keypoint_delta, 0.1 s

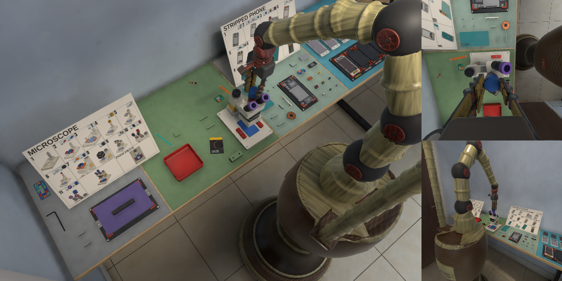R 193 1016 741, 0 100 0, 59 0 -81, 36. Base. Camera 2092, 3 89 46, 100 -3 0

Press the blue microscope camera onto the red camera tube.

R500501500521500471479500529 B500500500
